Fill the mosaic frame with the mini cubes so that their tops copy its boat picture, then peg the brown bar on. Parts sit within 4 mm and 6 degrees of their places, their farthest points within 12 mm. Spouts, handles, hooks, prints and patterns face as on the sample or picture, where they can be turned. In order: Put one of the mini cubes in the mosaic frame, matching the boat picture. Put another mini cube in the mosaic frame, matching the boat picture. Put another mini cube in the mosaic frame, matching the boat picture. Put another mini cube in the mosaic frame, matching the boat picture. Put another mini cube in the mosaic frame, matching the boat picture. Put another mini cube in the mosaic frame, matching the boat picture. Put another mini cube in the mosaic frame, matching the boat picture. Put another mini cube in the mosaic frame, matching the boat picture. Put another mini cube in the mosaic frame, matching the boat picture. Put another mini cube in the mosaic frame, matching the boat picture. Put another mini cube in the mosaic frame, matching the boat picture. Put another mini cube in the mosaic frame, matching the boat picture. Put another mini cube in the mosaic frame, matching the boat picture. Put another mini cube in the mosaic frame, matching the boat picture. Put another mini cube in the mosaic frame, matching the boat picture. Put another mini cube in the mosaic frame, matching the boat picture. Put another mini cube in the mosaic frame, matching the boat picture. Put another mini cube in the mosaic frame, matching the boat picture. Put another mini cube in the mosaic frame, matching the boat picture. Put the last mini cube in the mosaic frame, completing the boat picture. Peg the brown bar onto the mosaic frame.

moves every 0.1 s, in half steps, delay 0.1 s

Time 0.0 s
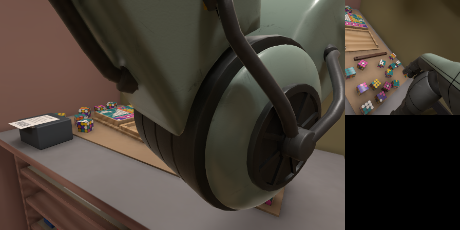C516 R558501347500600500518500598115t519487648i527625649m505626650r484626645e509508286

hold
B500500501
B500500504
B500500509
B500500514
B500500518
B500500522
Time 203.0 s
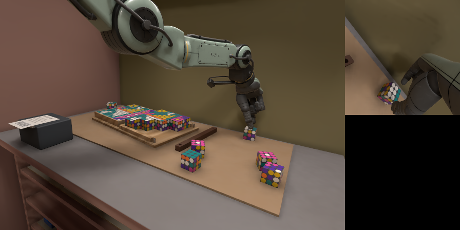C516 R575555430530594483547501588030t519522649i520589650m508552589r487549580e480487359

hold
R499500502
R499502502
R500508500
R500516500
R500524500
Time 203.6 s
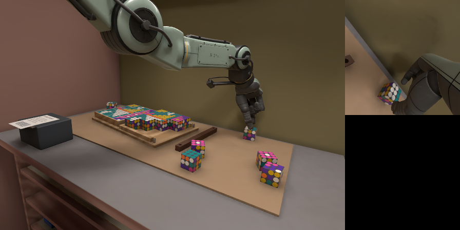C516 R574555430530594484547500588030t519522649i520589650m508552589r487549580e480487359

R500526500t500503500i499498500
R500522500t500505500i500495500
R500514500t500505500
R498508499t500504500i500495500
Rt500504500i500496500
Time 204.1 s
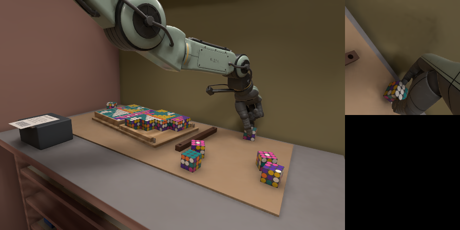C516 R575561430530594484547500588023t519527649i520586650m508552589r487549580e481485360

Rt500504499i500496499r500500499
Rt501508498i501492498m500500497r500500496
Rt501512497i502488497m500500496
Rm500500496r500500496
R500498500t501512498i502488498m500500496r500500497
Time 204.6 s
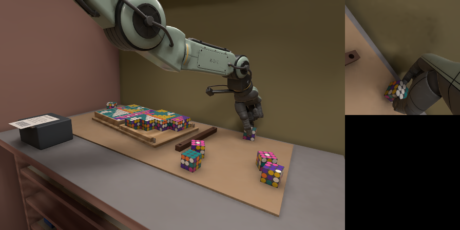C516 R574561430530594484547500588020t519529648i520583650m508553586r487549576e481485360

R500492500m500500496r500500497
R500480500m500500496r500501497
R500468500
R498458499m500500496r500501497
R500452500
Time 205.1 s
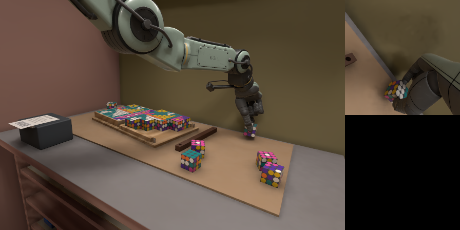C516 R574556430530594484547500588020t519529648i520583650m508553580r487550571e480487359

R494450500m500501497r500501497
R479452498500502500500
R460462499500504500500
R439478497500506500500
R420494494500506500500
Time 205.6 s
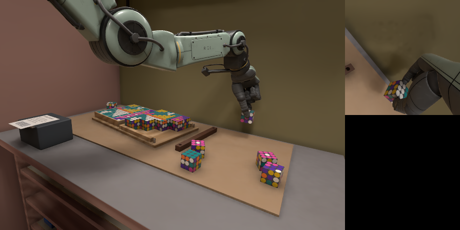C516 R568544430530594484549499587020t519529648i520583650m508554577r487551568e475492357

R405500495497506501500
R397502494497508501500
R393502494500508500500
R391502493499506502500
R393500494497506501500
